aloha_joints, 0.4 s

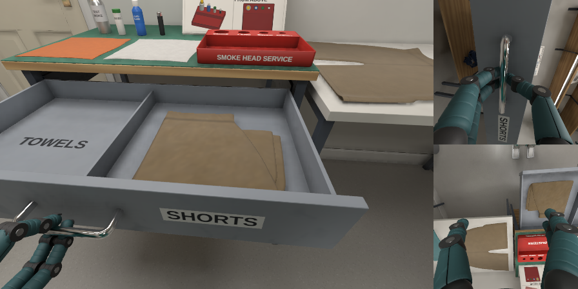R joints 107 72 -64 93 -70 109 139, 454 -260 1177, 0 0 -100, 0 100 0, 126, tips 0 -75 146, 12 74 147, -12 74 147. L joints -35 8 -12 118 -142 -8 -35, 307 252 775, 99 1 -17, 17 0 99, 0, tips 0 5 143, 12 -8 146, -12 -8 146. Torso joints 477. Base. Head 6 40. Camera 195 9 1040, 76 8 -65, 10 -99 0
[-0.607, 0.136, -0.206, 2.056, -2.484, -0.146, -0.604, 0.00, 0.000, 0.005, 0.143, 0.012, -0.008, 0.146, -0.012, -0.008, 0.146, 1.867, 1.263, -1.120, 1.616, -1.225, 1.908, 2.426, 1.00, 0.000, -0.075, 0.146, 0.012, 0.074, 0.147, -0.012, 0.074, 0.147, 0.477, 0.000, 0.000, 0.000, 0.101, 0.701]

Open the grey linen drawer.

[-0.663, 0.164, -0.238, 2.080, -2.485, -0.191, -0.598, 0.00, 0.000, -0.013, 0.131, 0.012, 0.011, 0.136, -0.012, 0.011, 0.136, 1.866, 1.271, -1.118, 1.626, -1.221, 1.908, 2.429, 1.00, 0.000, -0.075, 0.146, 0.012, 0.074, 0.147, -0.012, 0.074, 0.147, 0.477, 0.000, 0.000, 0.000, 0.100, 0.700]
